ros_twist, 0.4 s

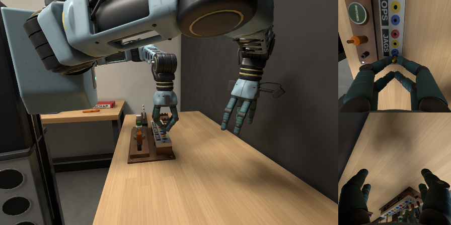R 507 -279 151, -6 13 -99, -91 -41 0, 110, tips 19 -63 131, 19 63 131, -19 63 131, -19 -63 131. L 341 -101 111, 0 1 -100, 96 -27 0, 4, tips 19 10 131, 19 -10 132, -19 -6 130, -19 5 130. Base. Camera 105 -625 309, 42 87 -25, 90 -43 -1

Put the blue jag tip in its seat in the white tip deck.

right_twist: {linear: {x: 0.000, y: 0.000, z: 0.000}, angular: {x: 0.00, y: 0.00, z: 0.00}}
right_gripper: {position: 0.110}
right_thumb: {thumb_x: 0.000, thumb_y: 0.000, thumb_z: 0.000}
right_index: {index_x: 0.000, index_y: 0.000, index_z: 0.000}
right_middle: {middle_x: 0.000, middle_y: 0.000, middle_z: 0.000}
right_ring: {ring_x: 0.000, ring_y: 0.000, ring_z: 0.000}
left_twist: {linear: {x: -0.001, y: -0.001, z: -0.005}, angular: {x: 0.00, y: 0.00, z: 0.00}}
left_gripper: {position: 0.000}
left_thumb: {thumb_x: 0.000, thumb_y: 0.000, thumb_z: 0.000}
left_index: {index_x: 0.000, index_y: 0.000, index_z: 0.000}
left_middle: {middle_x: 0.000, middle_y: 0.000, middle_z: 0.000}
left_ring: {ring_x: 0.000, ring_y: 0.000, ring_z: 0.000}
cmd_vel: {linear: {x: 0.000, y: 0.000}, angular: {z: 0.000}}
